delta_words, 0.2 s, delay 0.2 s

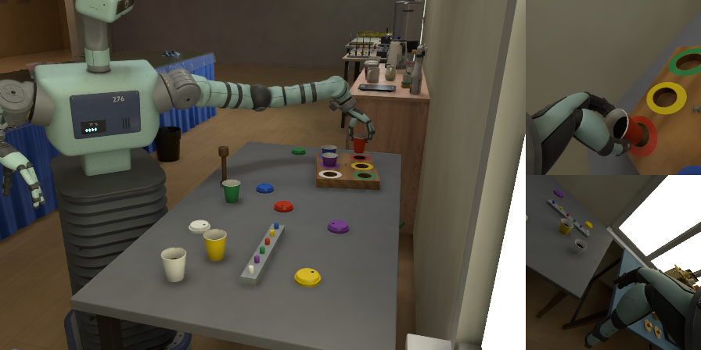R -473 360 841, 0 100 0, 88 0 -47, 81, tips 13 -10 103, 18 89 104, 3 90 105. L 355 469 1635, -1 100 0, -95 -1 30, 39, tips 11 -13 104, 20 -66 106, 5 -65 105. Base. Camera 575, 0 35 94, 100 0 0

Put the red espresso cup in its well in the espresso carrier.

R right 0t500500500i500500500m500500500 L right 3 down 4 near 1 tipaway 0 close 15t501490499i499505499m500506499 B500500500
